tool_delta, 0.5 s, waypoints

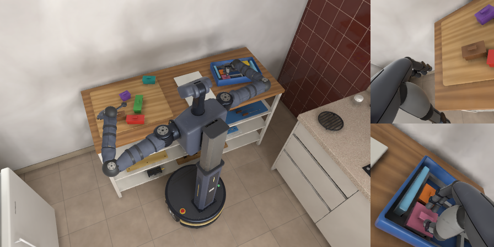R 354 1483 1658, -3 100 3, -24 -3 97, 20, tips 14 30 123, 23 64 125, 7 65 125, -10 43 56, -22 42 51. L -466 1330 1028, 0 100 0, 70 0 -72, 96, tips 15 12 123, 21 -106 124, 4 -106 125, -13 -107 122, -28 -104 102. Base. Camera 1572, 1 79 61, 100 -1 0

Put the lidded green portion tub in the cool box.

R643479485500500471503t501499501i500501500m499501500r500498508l500498507 L500500500 B500500500
